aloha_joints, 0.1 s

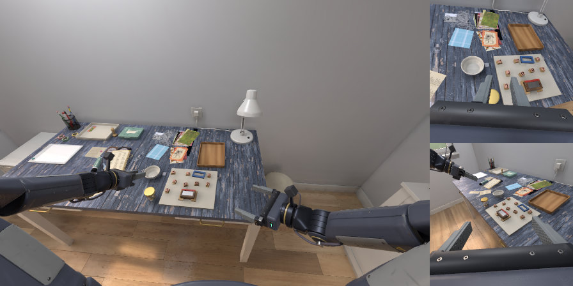R joints 19 12 -1 143 95 49 20, 378 -111 270, 56 76 -34, 79 -61 -6, 110. L joints 39 23 10 110 69 26 64, 529 334 217, 71 -35 -61, -35 -93 12, 32. Torso joints 522. Camera 57 1 795, 76 1 -65, 1 -100 0
[0.679, 0.402, 0.168, 1.913, 1.206, 0.457, 1.123, 0.29, 0.324, 0.212, -0.010, 2.495, 1.655, 0.850, 0.350, 1.00, 0.522]

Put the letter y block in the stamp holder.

[0.611, 0.535, 0.264, 1.853, 1.383, 0.185, 0.990, 0.29, 0.324, 0.211, -0.010, 2.495, 1.654, 0.851, 0.350, 1.00, 0.522]
